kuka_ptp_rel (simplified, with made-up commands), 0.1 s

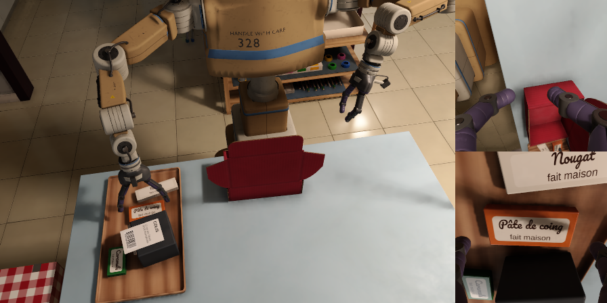R joints 91 50 -103 65 -65 3 11, 506 -461 60, 24 2 -97, -9 100 0, 126, tips 0 -73 147, 0 72 147. L joints 114 53 -104 133 -63 5 -10, 346 207 177, 19 -34 -92, 98 0 20, 34, tips 0 25 146, 0 -25 147. Torso joints 489. Base. Camera 1187 -204 1054, -65 2 -76, 11 99 -7

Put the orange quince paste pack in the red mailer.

R: PTP_REL {A1 -1.39, A2 -0.47, A3 -0.12, A4 -0.99, A5 1.37, A6 0.10, A7 -0.59}
R: GRIP(124.4)
L: PTP_REL {A1 0.01, A2 0.03, A3 0.00, A4 0.05, A5 0.00, A6 -0.01, A7 0.02}
